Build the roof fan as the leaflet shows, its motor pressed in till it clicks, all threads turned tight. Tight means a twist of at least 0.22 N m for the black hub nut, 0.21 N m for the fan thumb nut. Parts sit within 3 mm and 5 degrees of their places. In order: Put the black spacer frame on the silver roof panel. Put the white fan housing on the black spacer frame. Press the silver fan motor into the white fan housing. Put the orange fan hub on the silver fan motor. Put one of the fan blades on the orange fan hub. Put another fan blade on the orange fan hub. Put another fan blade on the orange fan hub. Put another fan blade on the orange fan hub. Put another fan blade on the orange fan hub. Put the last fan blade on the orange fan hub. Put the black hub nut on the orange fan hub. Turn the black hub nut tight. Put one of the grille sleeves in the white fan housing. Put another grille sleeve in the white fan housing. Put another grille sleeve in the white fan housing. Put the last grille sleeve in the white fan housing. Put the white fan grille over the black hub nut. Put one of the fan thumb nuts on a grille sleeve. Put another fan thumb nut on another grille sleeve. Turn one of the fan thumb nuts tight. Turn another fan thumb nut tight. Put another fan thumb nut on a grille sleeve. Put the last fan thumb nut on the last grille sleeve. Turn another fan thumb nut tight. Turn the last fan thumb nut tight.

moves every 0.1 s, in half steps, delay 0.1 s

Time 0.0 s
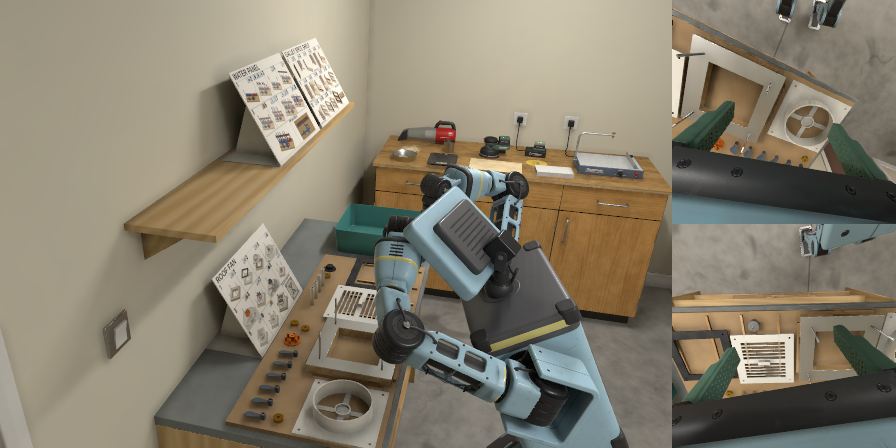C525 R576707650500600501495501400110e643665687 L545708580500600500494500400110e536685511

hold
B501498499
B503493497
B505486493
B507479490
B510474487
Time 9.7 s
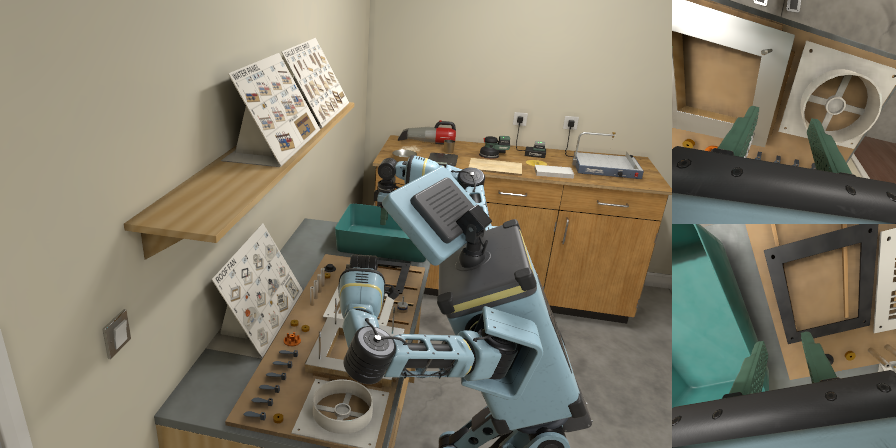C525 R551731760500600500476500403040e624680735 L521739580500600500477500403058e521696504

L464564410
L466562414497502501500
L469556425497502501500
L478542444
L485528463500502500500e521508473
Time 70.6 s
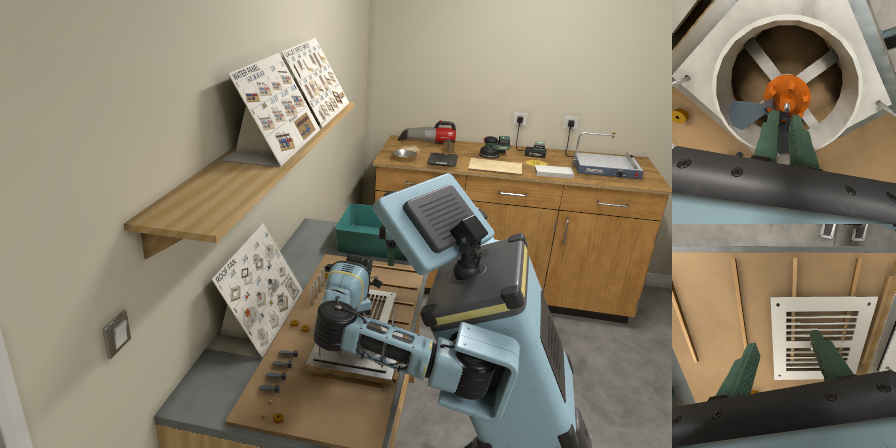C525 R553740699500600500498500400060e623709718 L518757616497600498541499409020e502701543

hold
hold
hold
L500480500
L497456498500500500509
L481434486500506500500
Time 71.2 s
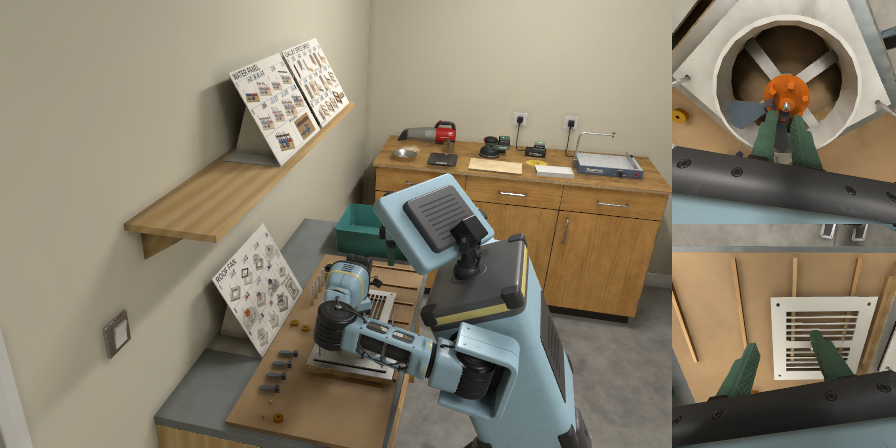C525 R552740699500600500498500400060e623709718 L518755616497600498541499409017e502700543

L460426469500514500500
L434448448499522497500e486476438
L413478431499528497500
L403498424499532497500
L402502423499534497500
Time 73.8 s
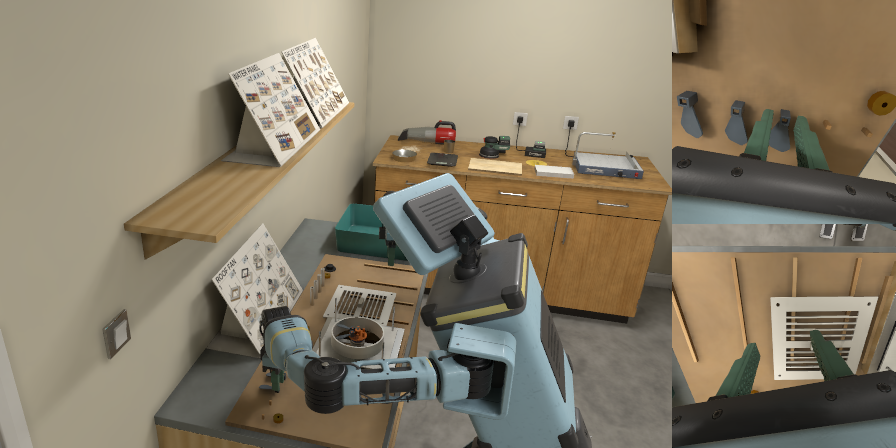C525 R553740699500600500498500400060e623709718 L464774574500600500473500404026e497715505

hold
L500500500500500500474
hold
hold
hold
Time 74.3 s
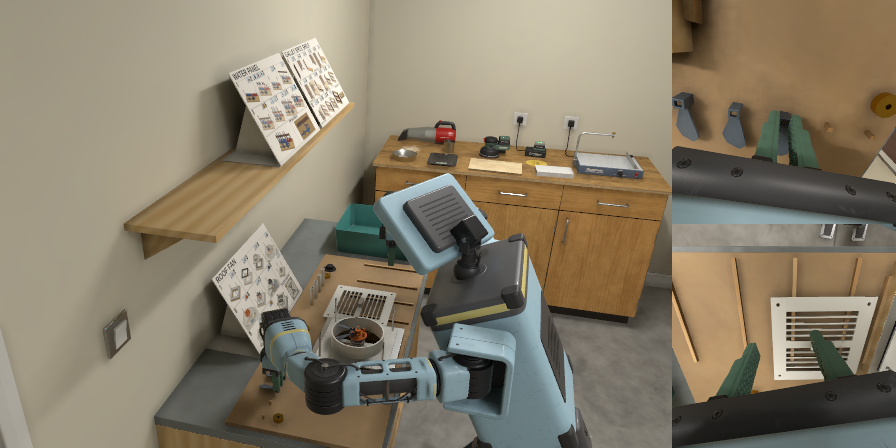C525 R553740699500600500498500400060e623709718 L463775574500600500474500404012e497716505

hold
hold
L501480503
L502458504500502500500
L513430513500512500500
L526412523500524500500
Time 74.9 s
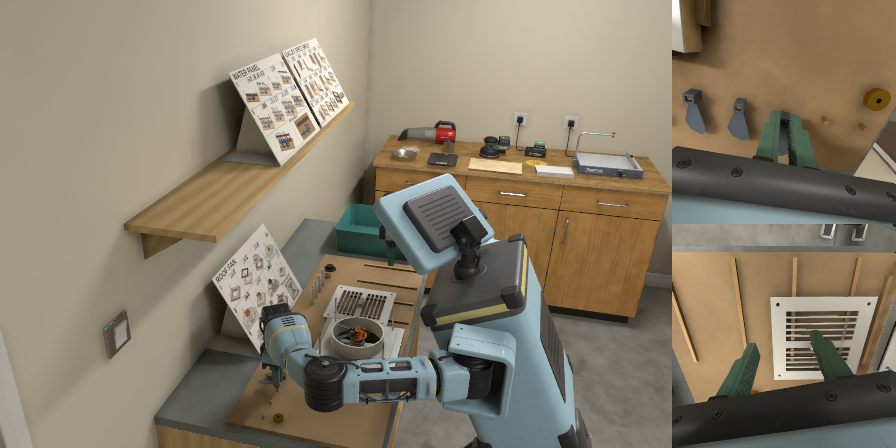C525 R552740699500600500498500400060e623709718 L464769574500600500472500404011e497714505

L537404532500536500500e501452514
L548404541500546500500e501446524
L557410549500554500500
L564420556502556501500
L575450565500554500500
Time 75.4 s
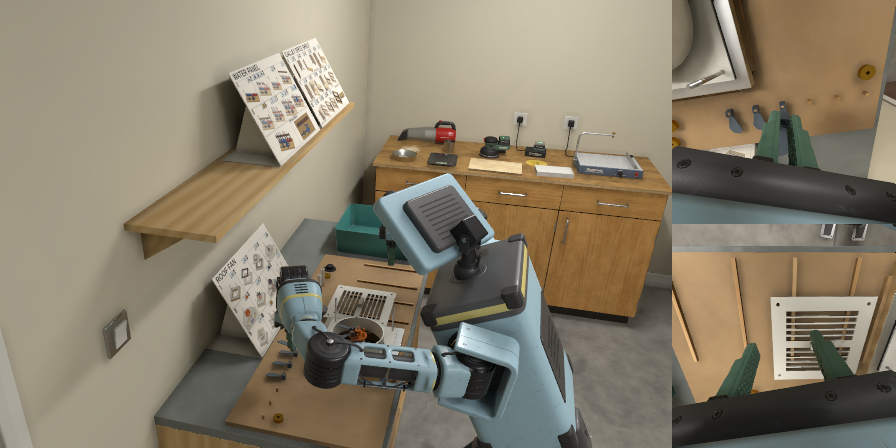C525 R553740699500600500498500400060e623709718 L476744585499600500436499423011e497702511

L584474573500554500500
L588490578502554501500
L590496579502552501500e508492568
L591500577502552501500e511492570
L591500577503552499500e514494572
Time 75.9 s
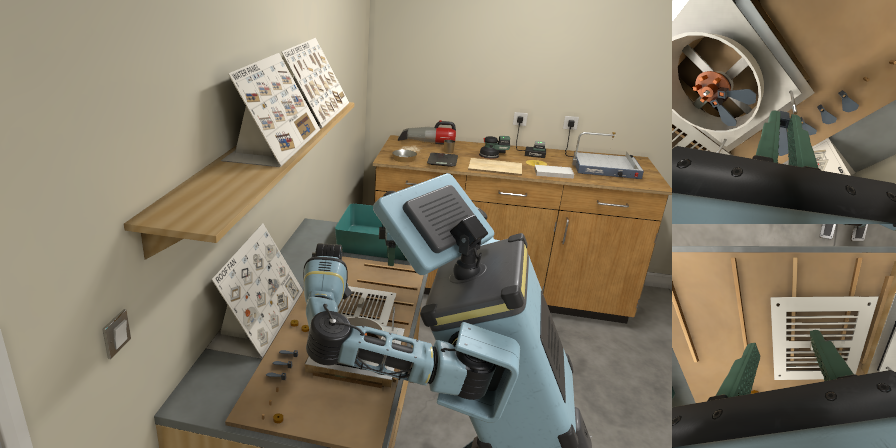C525 R552740699500600500498500400060e623709718 L499739604498600502407499464011e498698526

L590504576503550499500
L587510572502548501500
L569530556500538500500
L545550537501526498500
L520554517501512498500
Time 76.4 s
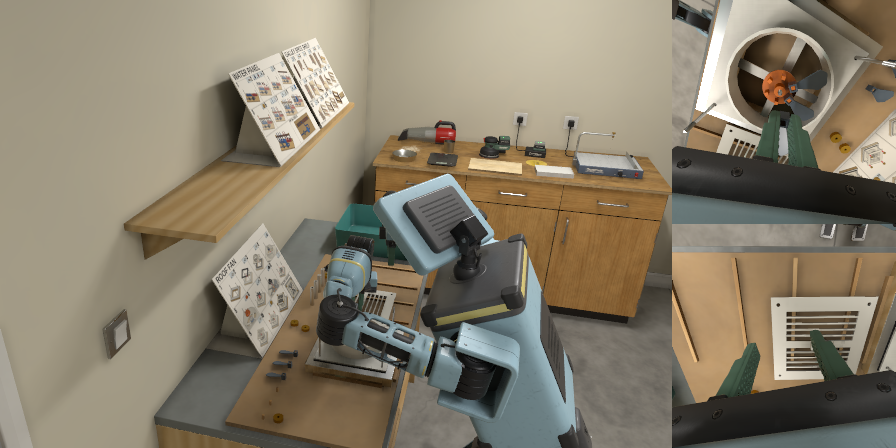C525 R553740699500600500498500400060e623709718 L521744622499600503400499504011e503699545

L506544506
L502524501
hold
hold
hold
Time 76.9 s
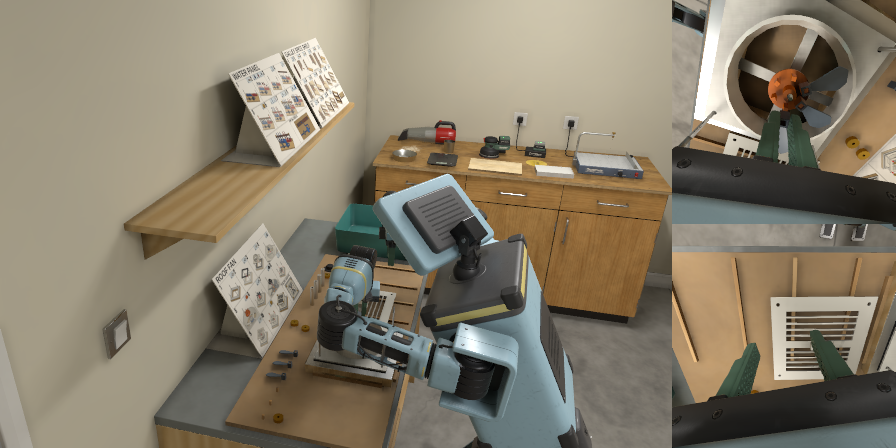C525 R553740699500600500498500400060e623709718 L522751623499600504400499508011e503704548

L497506498505502499500
L496512495510502499500
L497510493508502498500
L499502497
hold
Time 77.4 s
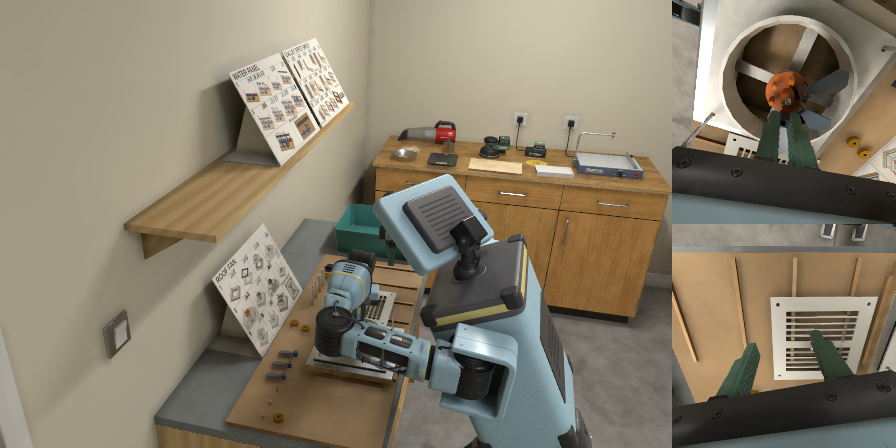C525 R552740699500600500498500400060e623709719 L522753622501600509400500509011e502706544

hold
hold
L500506500
L499510502e500500500
L499512502e500500500
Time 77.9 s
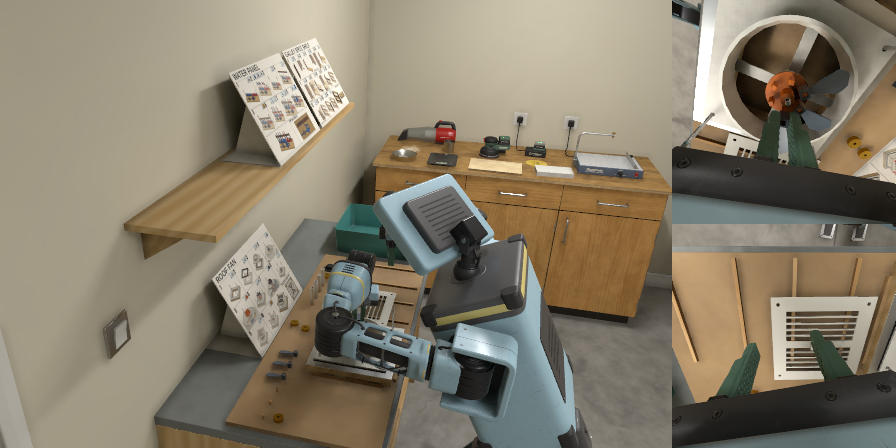C525 R553740699500600500498500400060e623709719 L522753623501600509400500509011e502706544

L500510500
L500512500
L500512500
hold
hold
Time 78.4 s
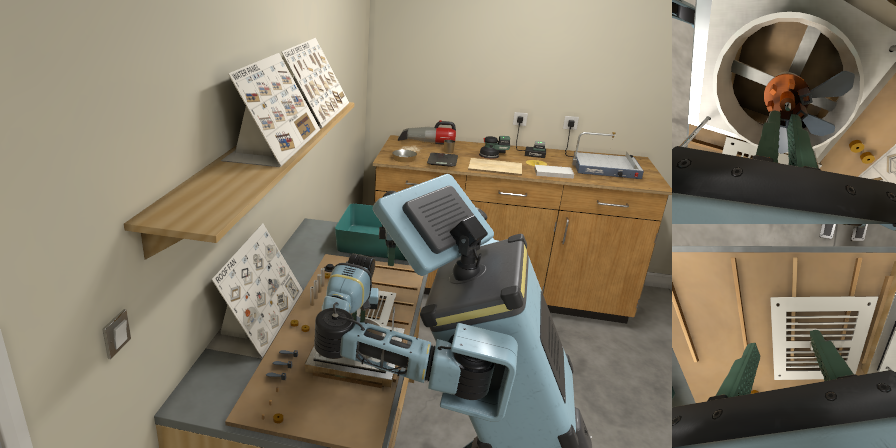C525 R553740699500600500498500400060e623709719 L522756623501600509400500509011e501707544

hold
L500500500500500500510
L500500500500500500506
hold
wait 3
L500480500
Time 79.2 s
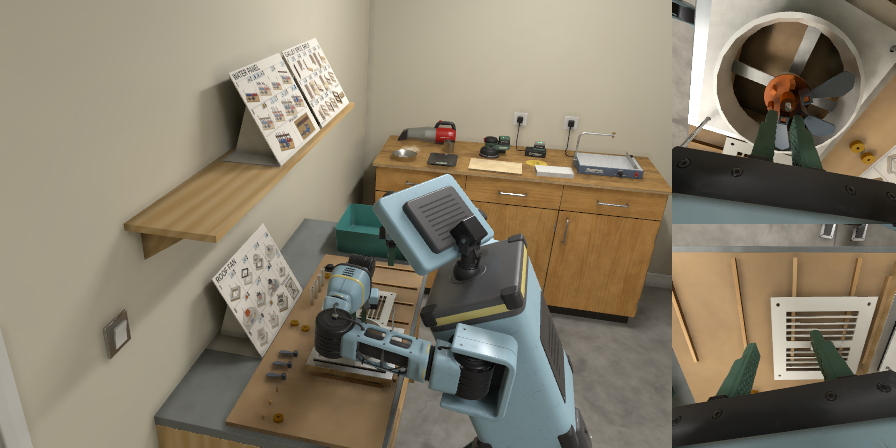C525 R553740699500600500498500400060e623709719 L522756623501600509400500509017e501708544

L497456498500498500509
L480434487498488499500
L457430471497474501500
L429448454497456501500e490468452
L408478439496444500500e486478438
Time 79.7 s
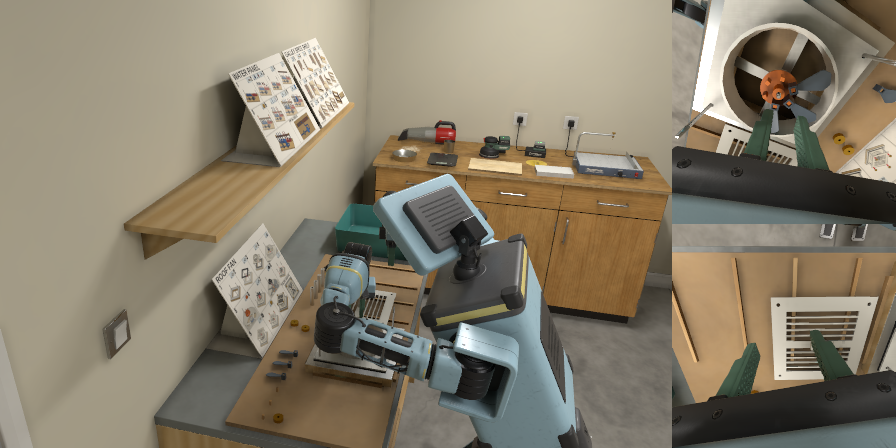C525 R553740699500600500498500400060e623709719 L517744620500600508400500499026e501701542

L396496432497438498500
L395502431497438498500
L396504432496436500500
L399508431496436500500
L402524433497434498500e495506459
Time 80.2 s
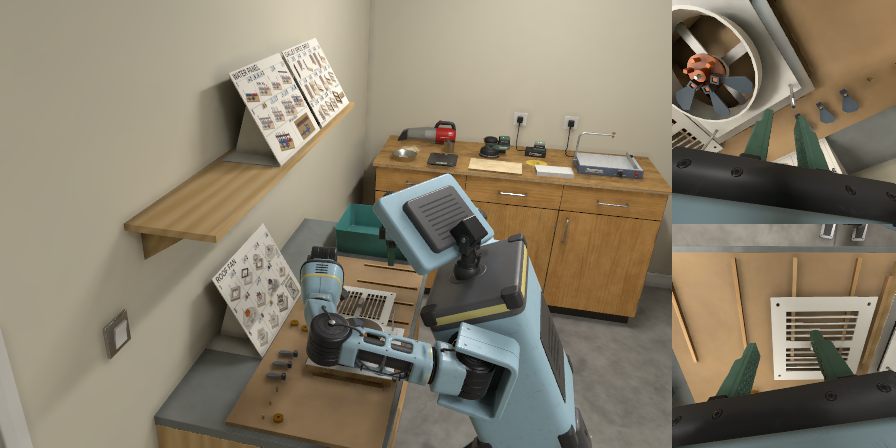C525 R552740699500600500498500400060e623709718 L491742603498600504416500446026e498699525

L411542438497434498500
L427564451497438498500
L446576462498444499500
L464566475500458500500
L477544484500472500500
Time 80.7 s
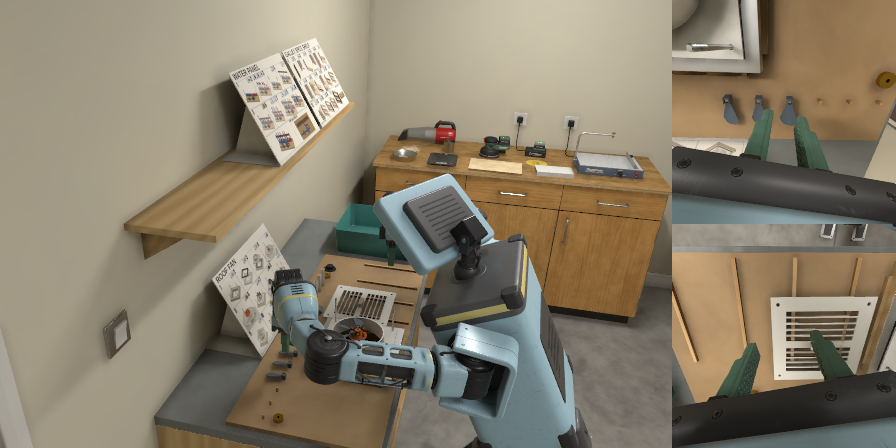C525 R552740699500600500498500400060e623709718 L470755588500600500460500408026e497706517

L490522494500486500500
hold
hold
L500500500
L500502500
L501516503
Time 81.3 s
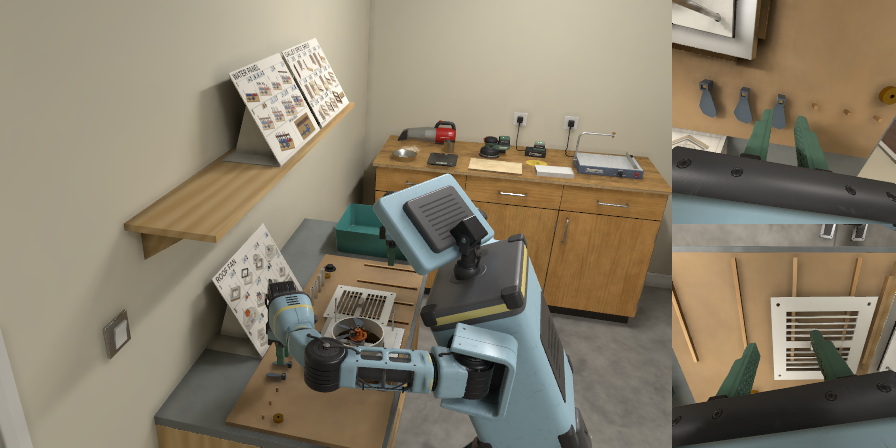C525 R553740699500600500498500400060e623709718 L466761586500600500473500404026e496709516

L502534504
L504550505500498500500e500518504
L504554505
L502548504
L500538500
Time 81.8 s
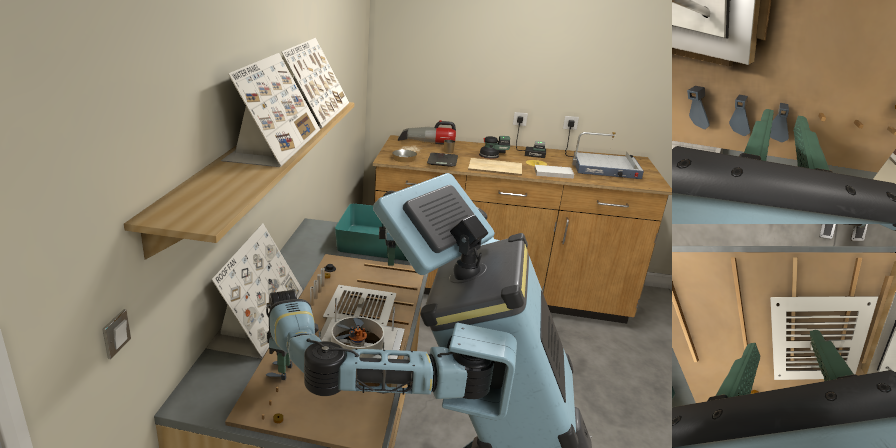C525 R552740699500600500498500400060e623709718 L467770587500600500473500404026e496713517

L500520500
L500506500
hold
L500500500500500500474
hold
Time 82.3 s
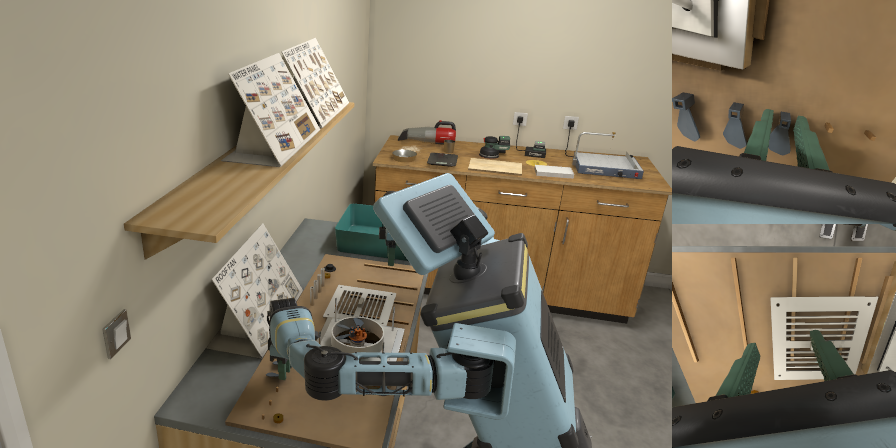C525 R553740699500600500498500400060e623709718 L467775587500600500473500404026e496716517

hold
hold
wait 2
L501478503
L501454503500504500500
L507422507500524500500
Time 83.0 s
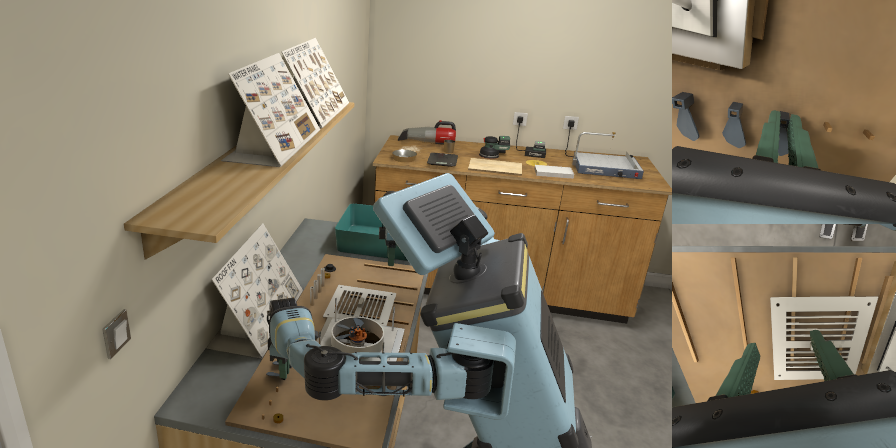C525 R552740699500600500498500400060e623709718 L467774587500600499474499404011e496715517

L514402511500548500500e502450501
L520392513500570500500e503446502
L527398514500584500500e505448508
L538412523500590500500
L553434532500590500500
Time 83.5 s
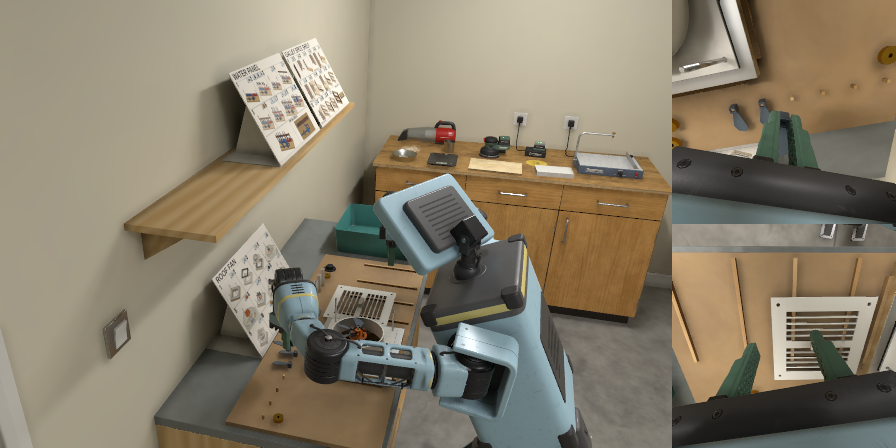C525 R553740699500600500498500400060e623709718 L471749590499600501431500428011e497703518

L573462542500590500500
L587482549502590501500e503490530
L596494554502592501500e504494535
L599496556501590498500e506500548
L601498557501590498500e507504549
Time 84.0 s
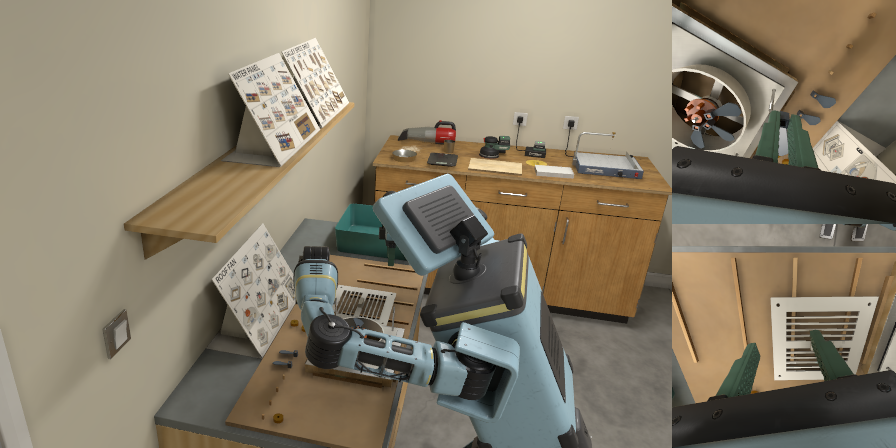C525 R553740699500600500498500400060e623709719 L491739601499600503400499504011e498699525

L599504556501590498500e509508557
L599502556503590499500e513506559
L597508552501586498500e516506562
L579526544501572498500
L558548531501552498500
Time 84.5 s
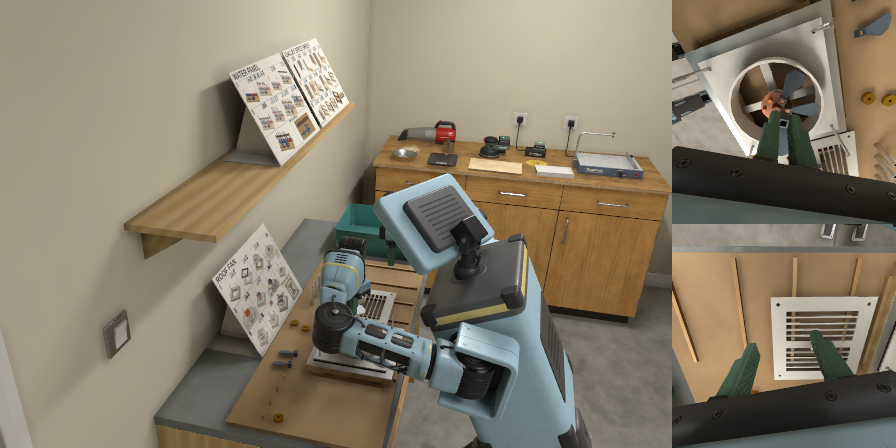C525 R552740699500600500498500400060e623709718 L518739616502600503436499577011e501699540

L532554517501528498500
L510546506501510498500
L500528500
hold
L500500500
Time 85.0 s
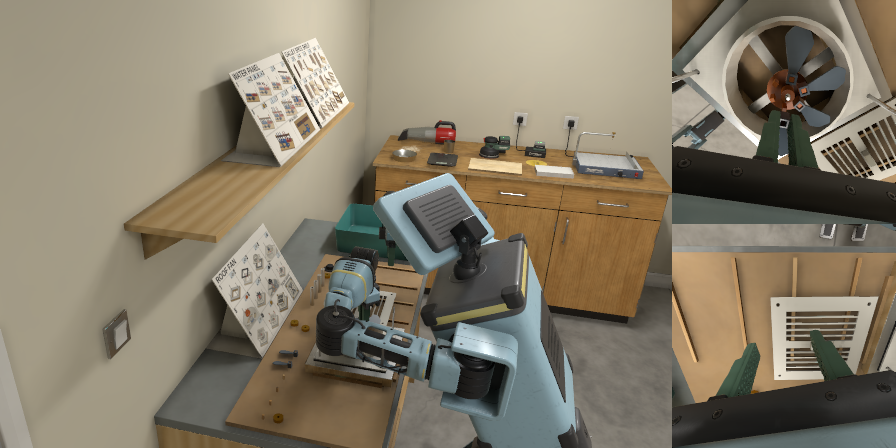C525 R552740699500600500498500400060e623709718 L526751620504600503458499591011e502707546

hold
L500500500
L498504499502500501500
L498508499
L498510499502498501500
L498510499503498499500
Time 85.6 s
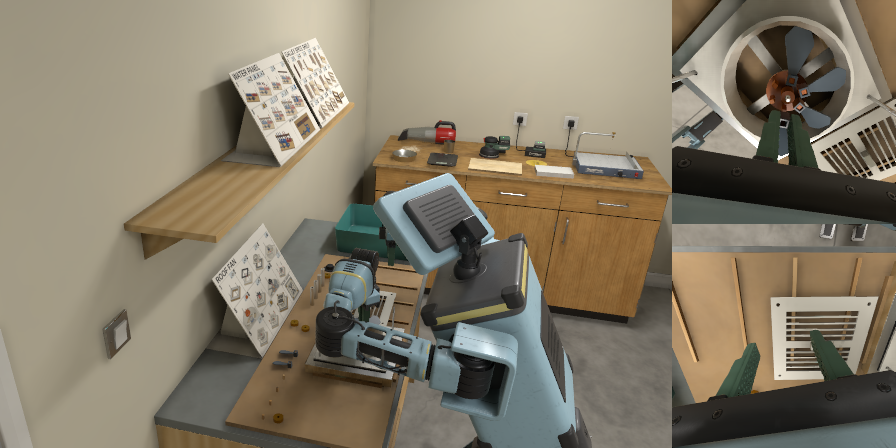C525 R553740699500600500498500400060e623709718 L526752620504600504458498591011e502707545

L498512499
L500512500
L500510500
L500510500
L500510500
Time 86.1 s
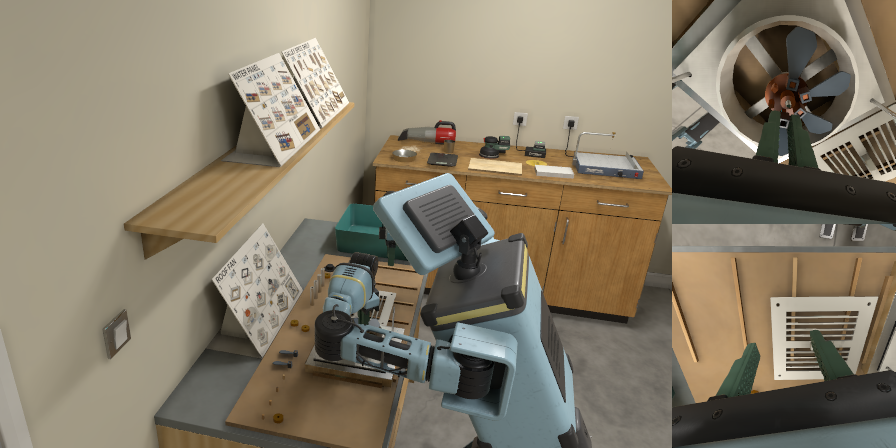C525 R553740699500600500498500400060e623709718 L526755620504600505457497590011e501709544

L500510500
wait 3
L500500500500500500510
L500500500500500500506
hold
hold
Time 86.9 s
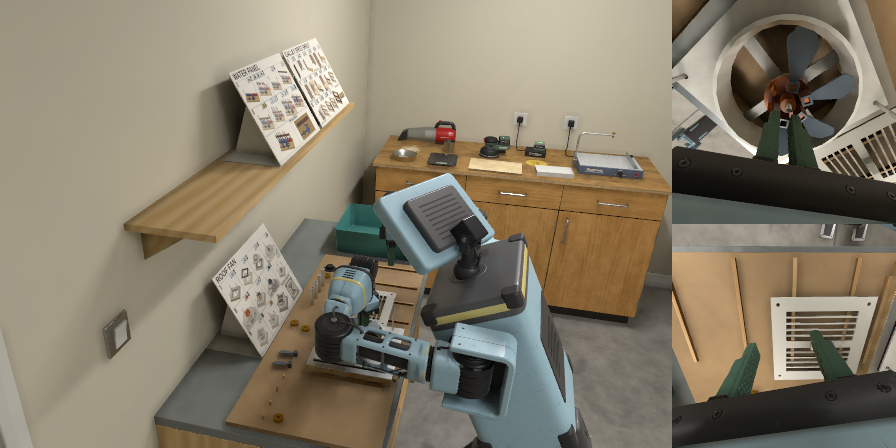C525 R553740699500600500498500400060e623709718 L526756620504600505457497590011e501710544

hold
hold
hold
hold
L500482500
L498460499500496500509
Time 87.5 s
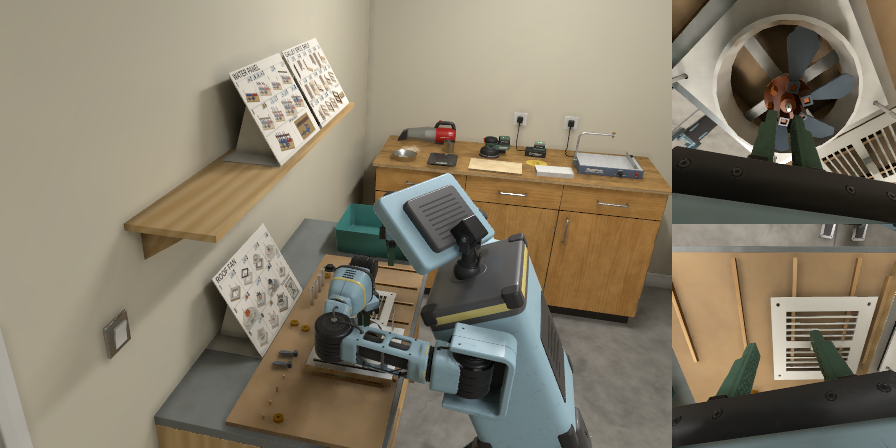C525 R553740699500600500498500400060e623709718 L526756620504600505457497590017e501710544

L483438494500482500500
L463430487499464502500e498450480
L439446477499442502500
L421472473497424501500
L413492470498416499500
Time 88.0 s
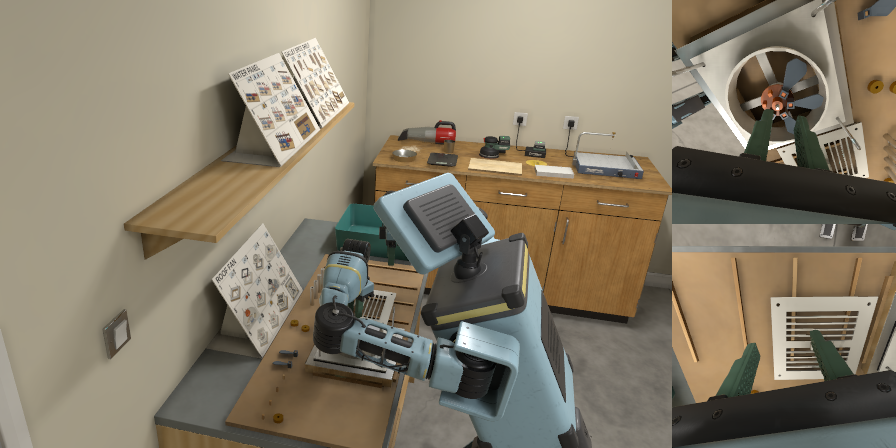C525 R553740699500600500498500400060e623708718 L516742616501600506430497571026e501701540

L414500468497416501500
L414502468497416501500e494490468
L416502469499416502500
L416502469499416502500
L417504468498418499500
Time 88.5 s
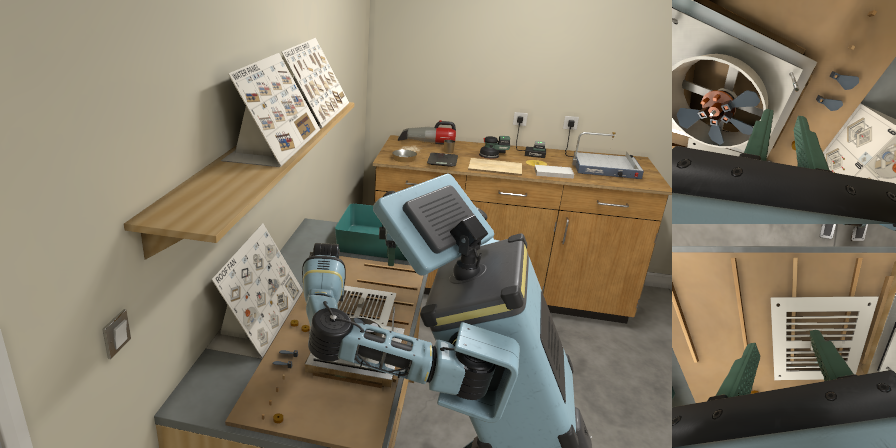C525 R553740699500600500498500400060e623709718 L493741608498600503400498500026e499700532

L422510471498418499500
L428518472498416499500e499502490
L441534478500416500500e498508492
L454548483500418500500e497520498
L470562488500424500500e496528500
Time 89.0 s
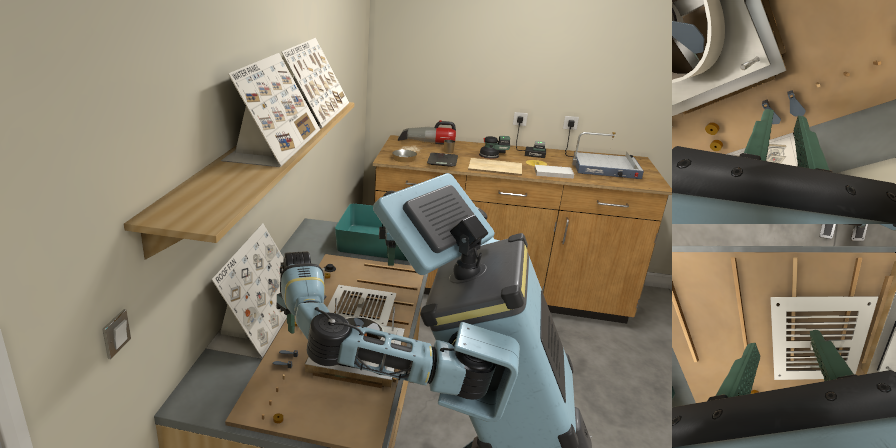C525 R553740699500600500498500400060e623709718 L474747601499600501429499429026e498701529

L481564493500430500500
L489554495501446498500
L494536499501464498500
L497518498500482500500
hold
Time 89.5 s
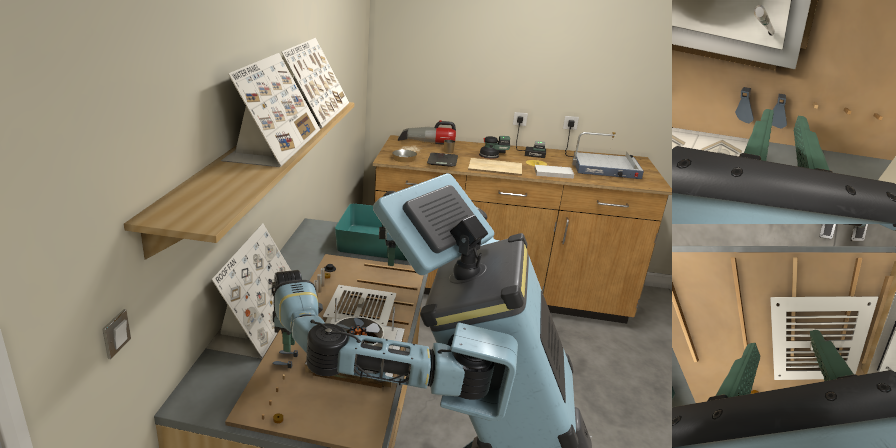C525 R552740699500600500498500400060e623709718 L470760600500600500473500404026e497708529

hold
hold
L503516502
L504536505
L504550505
L502552504
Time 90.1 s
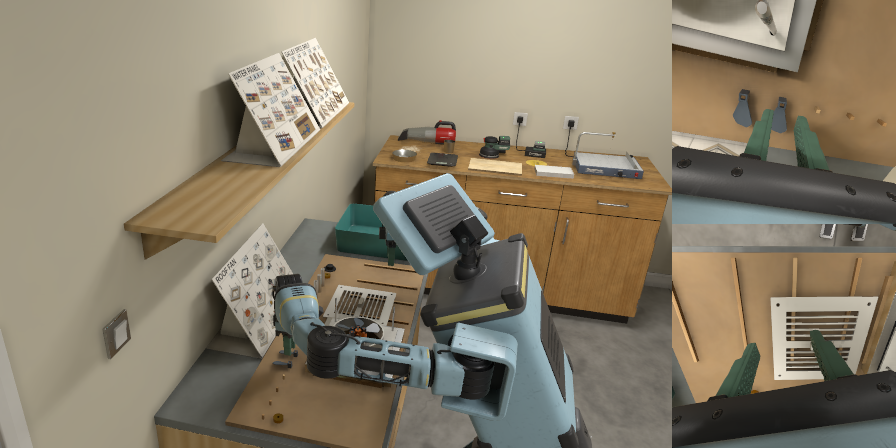C525 R553740699500600500498500400060e623709718 L470764600500600500473500404026e497711529

L502548504
L502538501
L500522500e500504500
hold
hold
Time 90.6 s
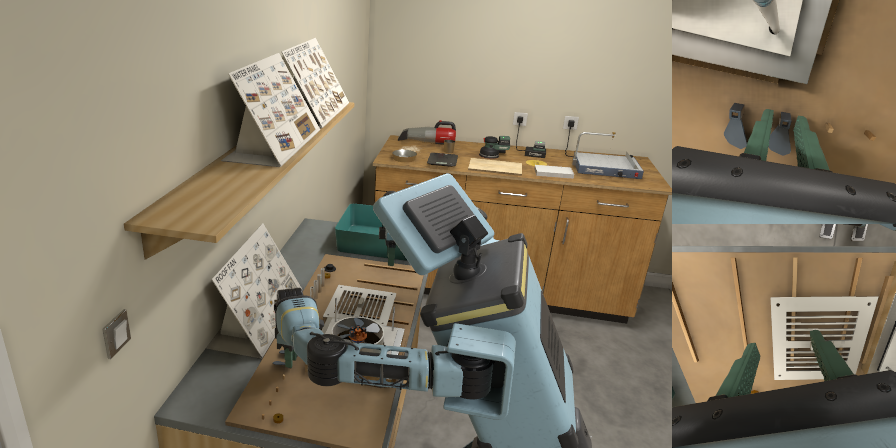C525 R553740699500600500498500400060e623709718 L471775601500600500473500404026e498716530

L500498500502498501474
hold
L500500500500500500500
hold
hold
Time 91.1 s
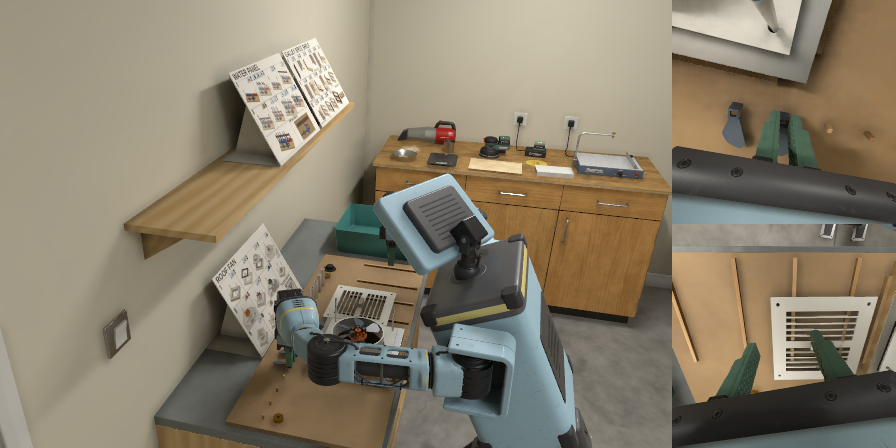C525 R552740699500600500498500400060e623709718 L471775601500600500474500403011e497716529

hold
L501478503
L501452503
L501418503
L501396498500502500500
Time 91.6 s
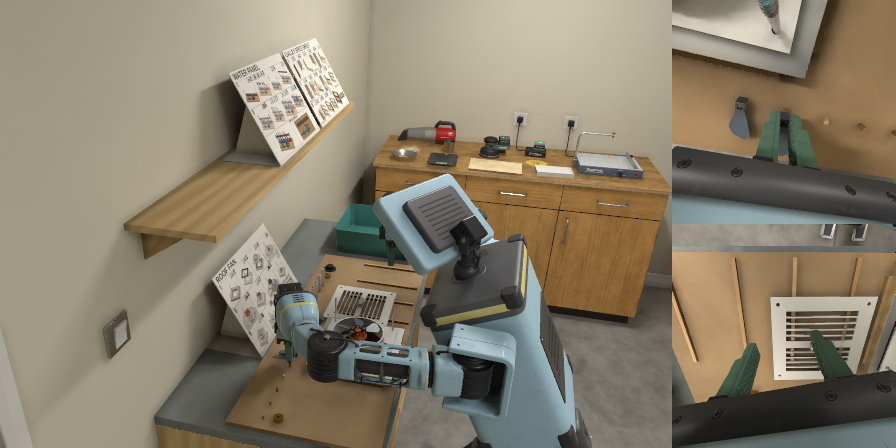C525 R552740699500600500498500400060e623709718 L471768601500600500474500404011e497713529

L504382500500508500500e505434503
L511382502500520500500
L527408510498548499500
L542444512498576499500
L550470514499590502500
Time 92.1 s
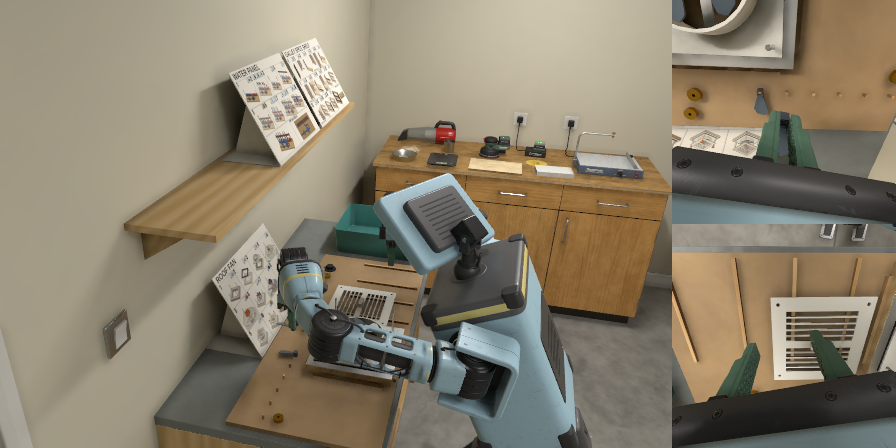C525 R553740699500600500498500400060e623709718 L475741602500600500449500414011e499699530

L548486513499592502500e501496498
L548496513500592500500e500500500
L550500514501592498500e500500500
L550502514500592500500
L549502516500592500500
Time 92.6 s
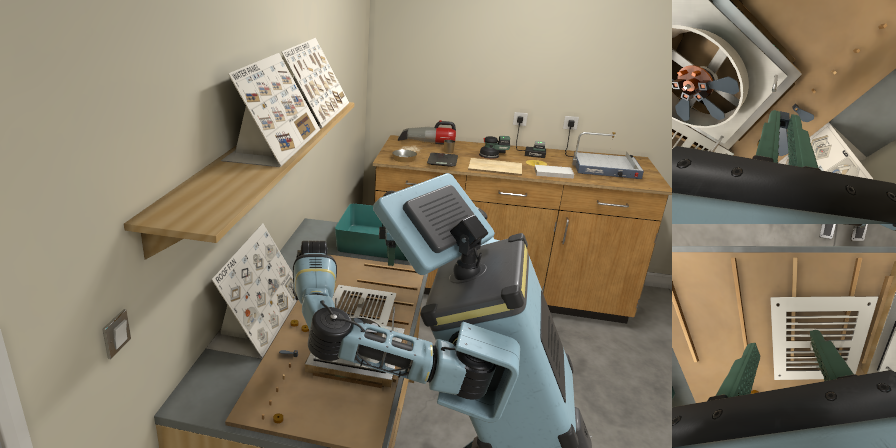C525 R553740699500600500498500400060e623709718 L488738605499600502402499482011e499698530

L552502515500592500500
L552502515501592498500
L550502514501592498500e502502513
L550502514501592498500
L551500512501592498500
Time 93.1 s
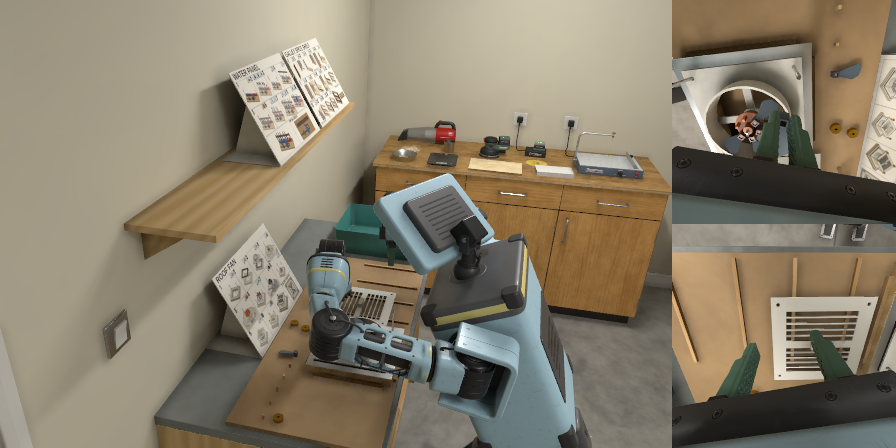C525 R553740699500600500498500400060e623709718 L502739609501600503423499563011e499700533

L553500514501592498500
L551500512500592500500
L551502512500592500500
L552506515499592497500e508488521
L550512514499590497500e509480520
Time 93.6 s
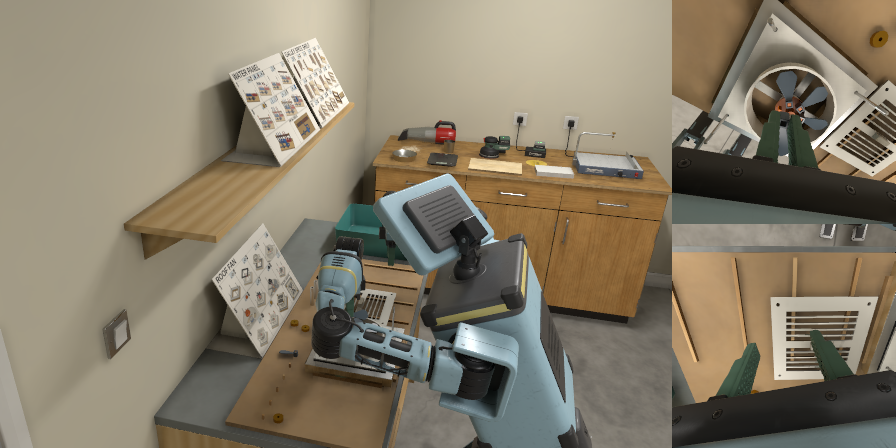C525 R553740699500600500498500400060e623709718 L516739613504600502498498600011e500703538

L545528511501584498500e506502520
L540546508501572498500
L525552506500544500500
L508546502500518500500
L500528500
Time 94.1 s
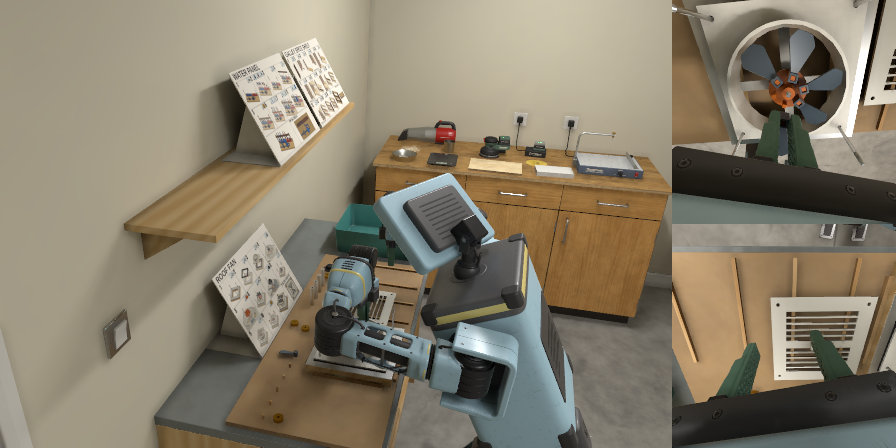C525 R553740699500600500498500400060e623709718 L525749615505600499555498583011e501705543

L500508500
L500500500500500500500
hold
hold
L500504500499502502500
L499508502
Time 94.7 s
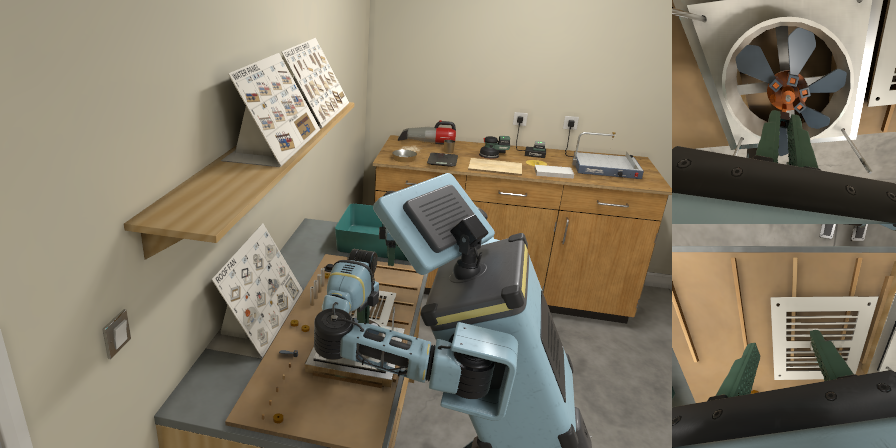C525 R553740699500600500498500400060e623709718 L525751615505600499556498583011e501707543

L499510502499502502500
L499510502497502501500
L502510501497502501500
L502510501
L500510500
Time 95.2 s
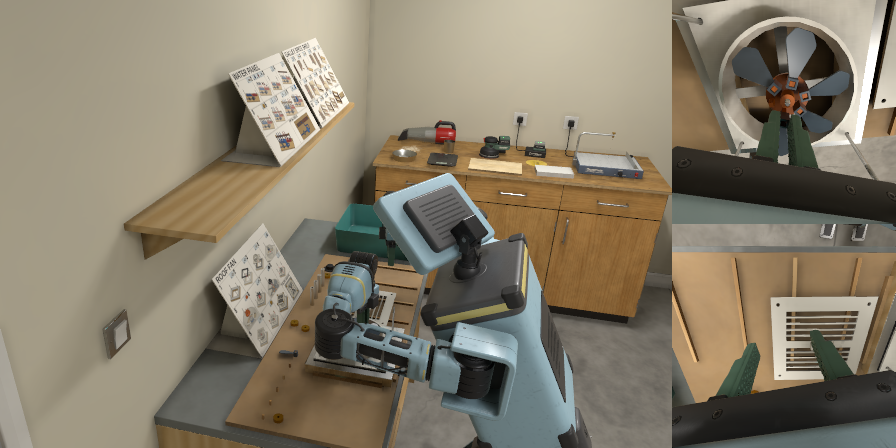C525 R553740699500600500498500400060e623709718 L525754615504600497558500582011e502708544

L500510500
L500512500
L500510500
hold
L500502500
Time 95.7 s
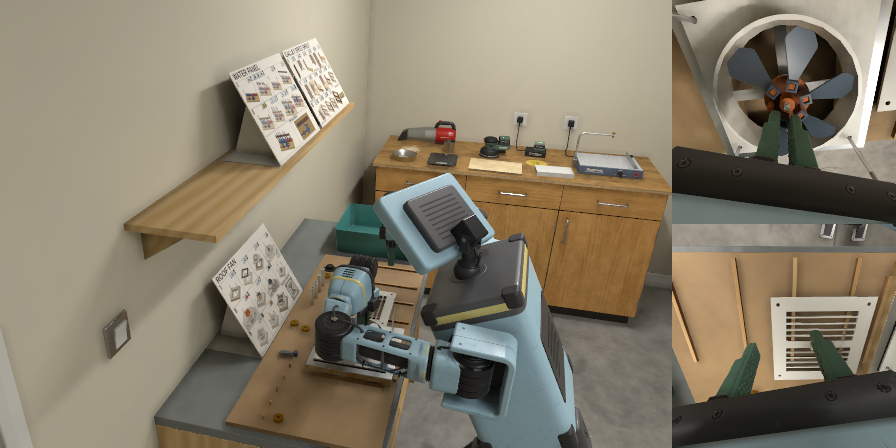C525 R553740699500600500498500400060e623709718 L525756615504600497558500582011e501709544

hold
hold
L500500500500500500510
L500500500500500500506
hold
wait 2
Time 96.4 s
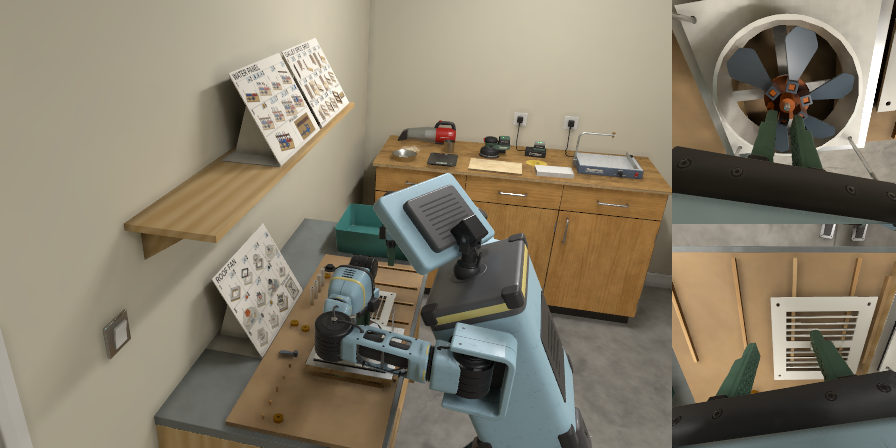C525 R553740699500600500498500400060e623709718 L525756615504600497558500582017e501710544

hold
L500480500
L497458501500496500509
L484440500502476501500
L469434500502452501500e500454488
L454448498500432500500
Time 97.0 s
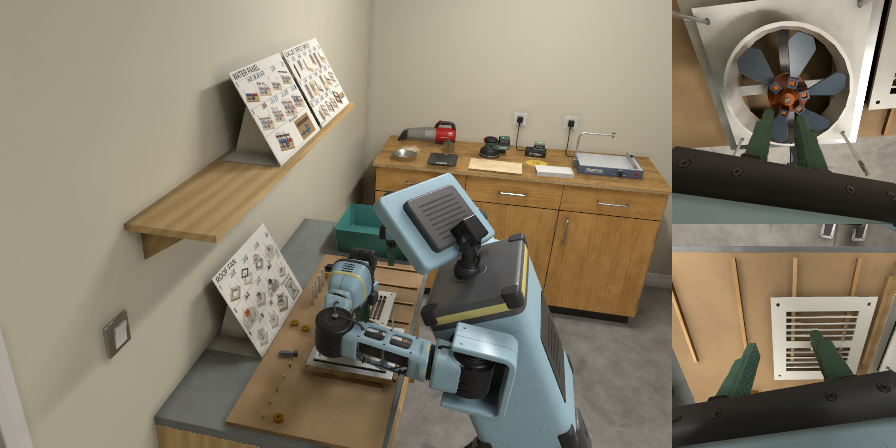C525 R553740699500600500498500400060e623709718 L524749615504600498552500586026e502706544

L447470498500420500500
L443488498501416503500
L443498498501416503500
L444502499502414501500e497490489
L444502499500414500500e499488490
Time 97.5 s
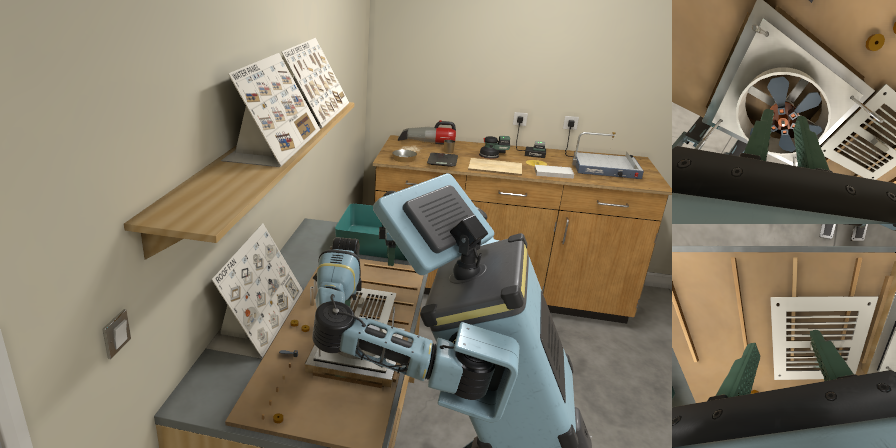C525 R553740699500600500498500400060e623709718 L510741615503600501482500598026e501700540

L443500498499416502500e500492493
L443502498501416503500e499494497
L445502497501414503500e500492496
L445500497499414502500
L445504497499414502500
